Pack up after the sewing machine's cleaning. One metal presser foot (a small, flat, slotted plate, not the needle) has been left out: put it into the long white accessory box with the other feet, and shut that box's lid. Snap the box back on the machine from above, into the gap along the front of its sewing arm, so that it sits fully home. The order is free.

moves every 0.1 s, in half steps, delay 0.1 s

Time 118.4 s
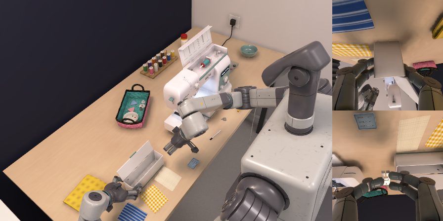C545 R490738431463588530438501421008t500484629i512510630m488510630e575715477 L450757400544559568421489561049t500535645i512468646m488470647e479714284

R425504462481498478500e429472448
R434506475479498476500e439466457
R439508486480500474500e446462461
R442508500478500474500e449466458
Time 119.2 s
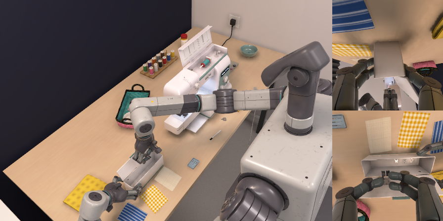C545 R465742422495600505439501421008t500484629i512510630m488510630e551702460 L450757400544559568421489561049t500535645i512468646m488470647e479714284

hold
hold
hold
R502526499
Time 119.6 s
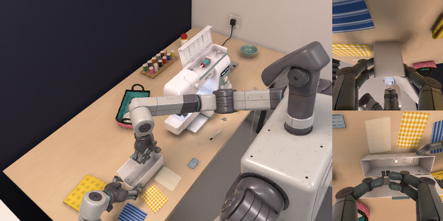C545 R465742422494600505439500421008t500484629i512510630m488510630e551702460 L450757400544559568421489561049t500535645i512468646m488470647e479714284

R502554499
R504568499
R502564499
R502560499
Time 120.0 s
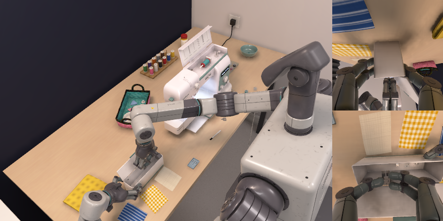C545 R465753421495600505439500421008t500484629i512510630m488510630e552706459 L450757400544559568421489561049t500535645i512468646m488470647e479714284

R502556501
R502546501
R502538501
R502530499
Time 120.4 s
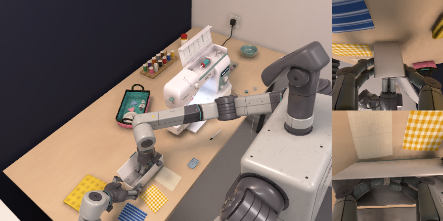C545 R464764421495600505439500421008t500484629i512510630m488510630e554709457 L450757400544559568421489561049t500535645i512468646m488470647e479714284

R504524499t500501499
R504512501t500501500i500499500m500499500
Rt500499500i500501500m500501500
Rt500498500i500502500m500502500
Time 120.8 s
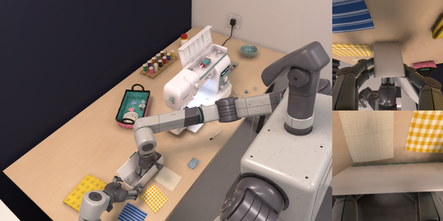C545 R465769421495600505439500421008t500484629i512510630m488509630e555711457 L450757400544559568421489561049t500535645i512468646m488470647e479714284

Rt500498500i500503500m500503500
Rt500497500i500503500m500503500
Rt500495500i500508500m500508500
Rt500497500
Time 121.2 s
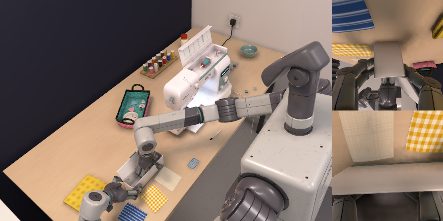C545 R465769421494600505439500421014t500482629i512513630m488512630e555711457 L450757400544559568421489561049t500535645i512468646m488470647e479714284

Lt500468490i500526493m500527490
hold
R502494499
R502478499t500501501
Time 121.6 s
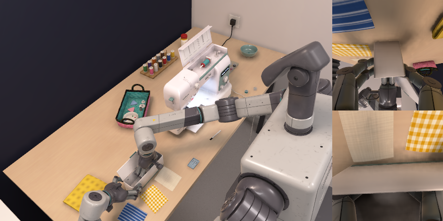C545 R465769421494600505439500421023t500479629i512519630m488519630e555711457 L450757400544559568421489561049t500535645i512468646m488470646e479714284

R502460501
R502444501
R504438501
R502430501
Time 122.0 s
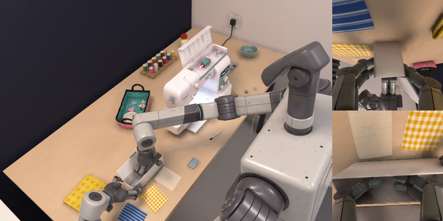C545 R464761421494600505439500421022t500480630i512519631m488519631e554709458 L450757400544559568421489561049t500535645i512468646m488470646e479714284

R502424501
R502416501
R504420501
R504448499
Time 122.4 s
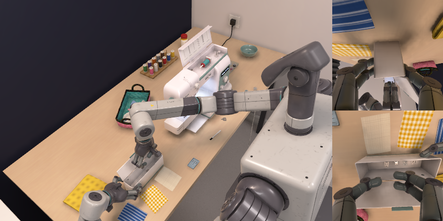C545 R464745421494600505439500421022t500480630i512519631m488519631e552704460 L450757400544559568421489561049t500535645i512468646m488470646e479714284

hold
R502496501
hold
R508494500 Lt500475494i500520496m500521493
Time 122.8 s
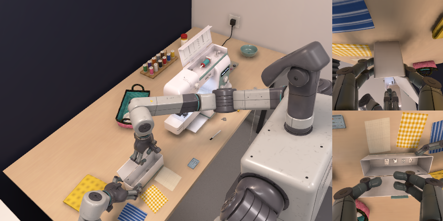C545 R464741421494600505439500421022t500480630i512519631m488519630e551701460 L450757400544559568421489561049t500535645i512468646m488470646e479714284

R545482503506500508500e525518525 Lt500491498i500507499m500507498
R583466507512500518500e549528552 Lt500501500i500499500m500499500
R601460516515502520500 Lt500501500i500499500m500499500
R601464524512502516500 Lt500502500i500499500m500499500
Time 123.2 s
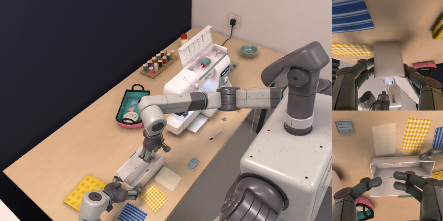C545 R475737422486599510439500421022t500480630i512519631m488519630e556704466 L450757400544559568421489561052t500537645i512466646m488468647e479714284

R598470538510504511500 Lt500502500i500498500m500498500
R593476549507506506500 L502498501t500505500i500494500m500493500
R590480558505508503500 Lt500511500i500488500m500486500
R591484565502508501500 Lt500515500i500484500m500482500
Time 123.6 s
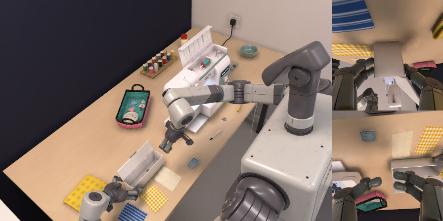C545 R492732429479596517437500422022t500480630i512519631m488519630e569707479 L450757400544559568421489561057t500539645i512464646m488466647e479714284

R589486571500508500500 Lt500511500
R589486573500508500500
R589486573501508498500
R589486573501508498500 L502494501499500502500t500497500i500502500m500502500
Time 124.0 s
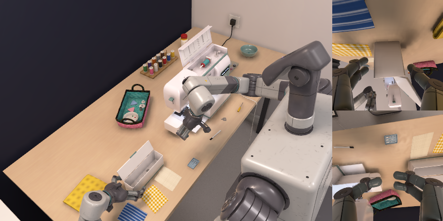C545 R512729444479596519432499426022t500480630i512519631m488519630e587707490 L450757400544559568421489561087t500553645i512449646m488449647e479714284

R585488572501508498500 L498474508496498514500i500502500
R585488572500508500500 L496452515492496523500m500502500
R586486574500508500500 L501440527491496527500
R588486574501508498500 L508440533491496527500
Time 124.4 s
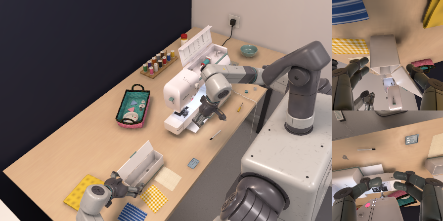C545 R527727457480596520429500430022t500480630i512519631m488519630e609704498 L449753401538564567422484560083t500550645i512450646m488451647e478711283

R586486574501510498500 L515444537492496523500e481486518
R584486573500512500500 L520454536493496519500
R582484573502514501500 L525470531496496515500t500498501i500503500m500502500
R582482575502514501500 L527484522498498514500t500494500i500506500m500505500
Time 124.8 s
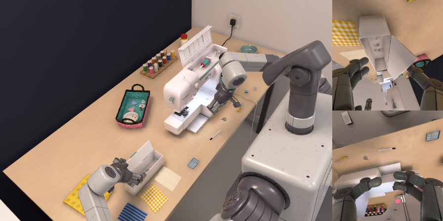C545 R545724472482596521424500435022t500480630i512519631m488519630e636694501 L451743409525573564423475559082t500550645i512450646m488451647e474707285

R582482575502516501500 L529498508499498510500t500500501i500500501m500501500
R581480577502516501500 L530506495502500507500t500502500i500498500m500499500
R580480574502516501500 L531512483504500507500i500497500
R581480577502516501500e587346426 L533516477504500507500
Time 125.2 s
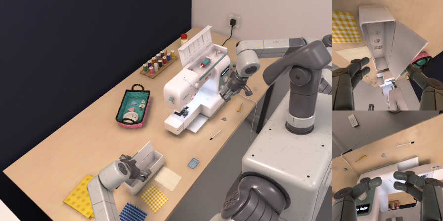C545 R563721490484596525417500444022t500480630i512519631m488519630e662670496 L458742411518575564425468558080t500549646i512452647m488452647e474706284

R582480575502516501500e571372417 L532516473504500507500
R578480574501516502500e554406421 L530516473505500505500
R550486546501512502500e529450452 L528516472507500506500
R522494518 L524518473505500505500
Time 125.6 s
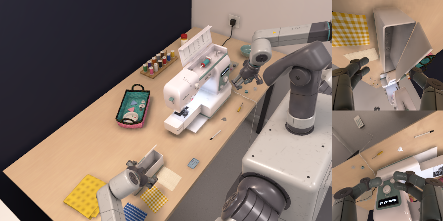C545 R578718503486595527412500453022t500480630i512519630m488519630e678642479 L463746406514573566426463557082t500550646i512451647m488452647e477704276

L502514486500500500500
L477504502496500493500
L462502511493500488500
L464502513491500487500
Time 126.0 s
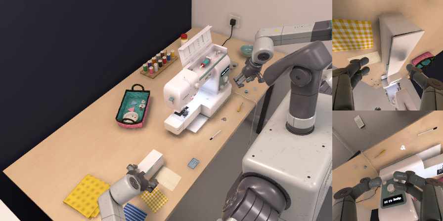C545 R580717506486595528411500455022t500480630i512519631m488519630e679640476 L462749404515573566426464557082t500550646i512451647m488452647e479703274

L464500511490500489500
L466498510490500489500
L478498505
hold
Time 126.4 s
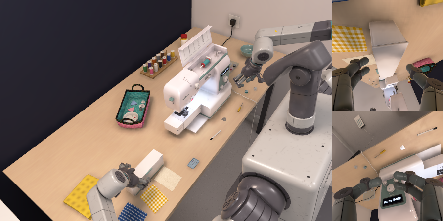C545 R580717506486595528411500455022t500480630i512519631m488519630e679640477 L456749406521576562424473559082t500550646i512451647m488452647e476707281

L501498498
hold
hold
hold
L500506500
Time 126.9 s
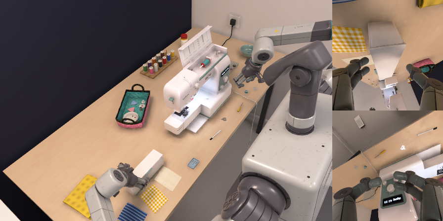C545 R580717506486595528411500455022t500480630i512519630m488519630e679640476 L455749407521576561423474559082t500550646i512451647m488452647e475707283

L500516500
L501524498
L501520498
L502512499
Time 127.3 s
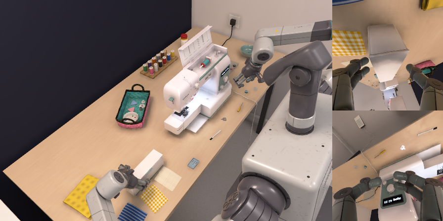C545 R580717506486595528411500455022t500480630i512519630m488519630e679640476 L455753407521576561423474559082t500550646i512451647m488452647e476708283

hold
hold
L501498498t500496500i500503500m500503500
Lt500494500i500505500m500505500
hold
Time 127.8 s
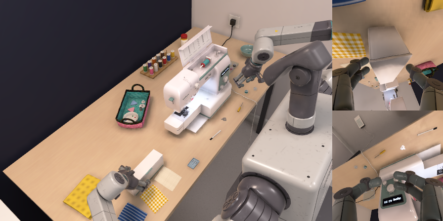C545 R580717506486595528411500455022t500480630i512519630m488519630e679640476 L455755407521576561423474559079t500549646i512452647m488453647e476709283

Li500505500m500505500
Li500505500m500505500
Lt500499500i500505500m500505500
Lt500497500i500505500m500505500
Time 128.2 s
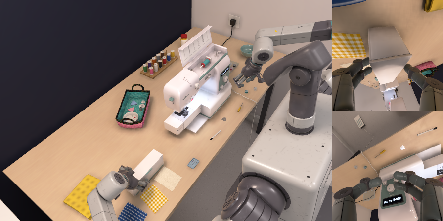C545 R580717506486595528411500455022t500480630i512519630m488519630e679640476 L455755407521576561423474559070t500545646i512457647m488458647e476709283

Lt500495500i500505500m500505500
Li500505500m500505500
Lt500495500i500505500m500505500
Lt500495500i500499500m500505500
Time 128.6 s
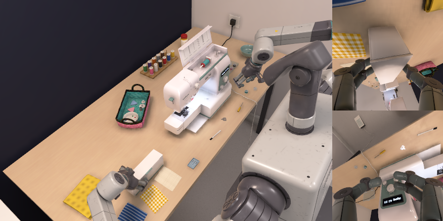C545 R580717506486595528411500455022t500480630i512519631m488519630e679640476 L455755407521576561423474559060t500540646i512463647m488464647e476709283

Lt500495500i500499500m500505500
Lt500501500m500505500
Lt500495499i500504499m500504499
Lt500482496i500514498m500513497
Lt500469491i500523495m500522494
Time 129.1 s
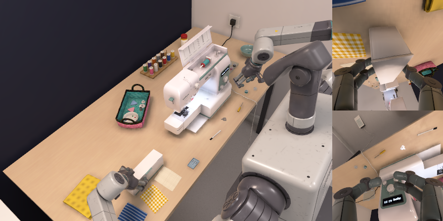C545 R580717506486595528411500455022t500480630i512519631m488519630e679640476 L455755407521576561423474559055t500538645i512464646m488468647e476709283

L502494499t500467489i500525494m500525493
L512478495t500467488i500527493m500527492
L525462492t500468489
L539452492
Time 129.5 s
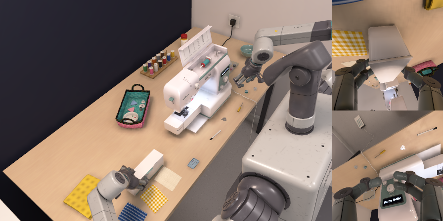C545 R580717506486595528411500455022t500480630i512519630m488519630e679640476 L456752406521576561423474559050t500534645i512465646m488468647e476708283

L550454497m500528491
L560458507501500498500
L567464521
L574470540501502496500
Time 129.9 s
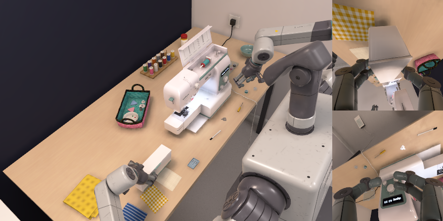C545 R580717506486595528411500455022t500480630i512519630m488519630e679640476 L467744407521576561423475559050t500534645i512465646m488468647e476705279

L577476553
L574480565
L576482573501500496500
L575484577
